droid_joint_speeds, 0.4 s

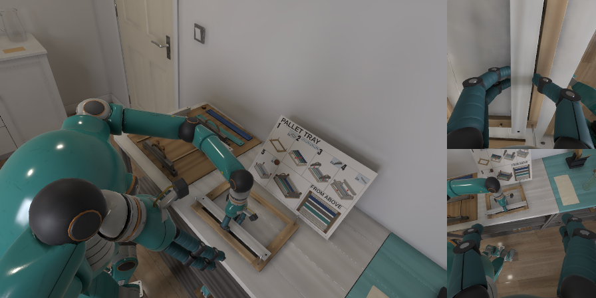R joints 117 134 -36 126 -44 87 -67, 283 -324 1258, 63 25 -73, 31 -95 -6, 126, tips 0 -75 146, 12 74 147, -12 74 147. L joints 102 17 -69 72 -101 92 -75, 488 -98 850, 0 0 -100, -87 -49 0, 31, tips 0 25 145, 12 -23 147, -12 -23 146. Torso joints 424. Base. Camera 220 -587 1683, 28 70 -66, 95 -29 10

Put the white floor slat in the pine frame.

[0.00, 0.00, 0.00, 0.00, 0.00, 0.00, 0.00, 0.00, 0.000, 0.000, 0.000, 0.000, 0.000, 0.000, 0.000, 0.000, 0.000, 0.00, -0.02, -0.01, -0.02, -0.01, -0.01, 0.00, 0.88, 0.000, 0.000, 0.000, 0.000, 0.000, 0.000, 0.000, 0.000, 0.000, 0.000, 0.000, 0.000, 0.000]
